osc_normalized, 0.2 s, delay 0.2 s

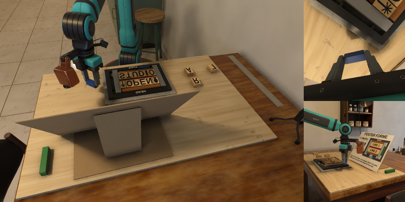R 627 -63 94, 0 -1 -100, 44 90 -1, 49. Camera 1215 202 593, -70 -2 -71, -6 100 3

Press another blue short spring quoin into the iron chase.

[-0.258, 0.180, 0.000, 0.009, -0.009, 0.327, 0.38]
